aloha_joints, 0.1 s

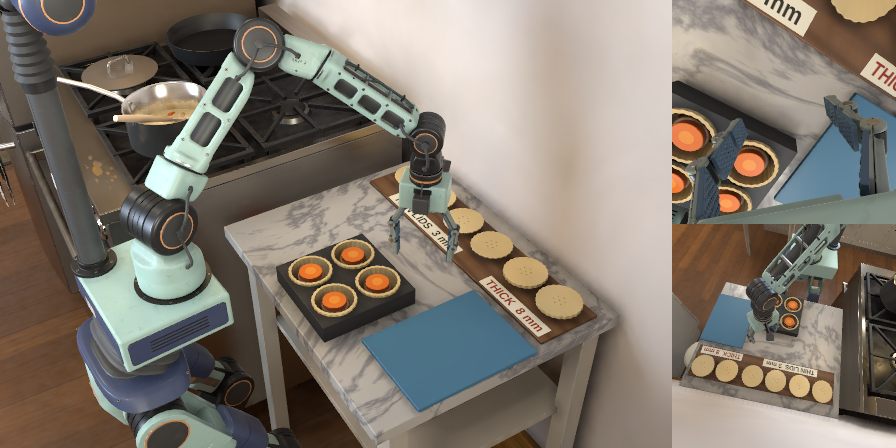R joints -13 42 -45 97 34 56 95, 515 -167 882, -1 0 -100, 65 -76 0, 101. Torso joints 308. Base. Camera -293 -1140 1941, 41 67 -62, 83 -55 -4
[-0.228, 0.725, -0.781, 1.698, 0.589, 0.976, 1.663, 0.73, 0.308, 0.000, 0.000, 0.000]

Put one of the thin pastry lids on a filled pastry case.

[-0.169, 0.834, -0.749, 1.481, 0.609, 1.064, 1.721, 0.73, 0.308, 0.000, 0.000, 0.000]
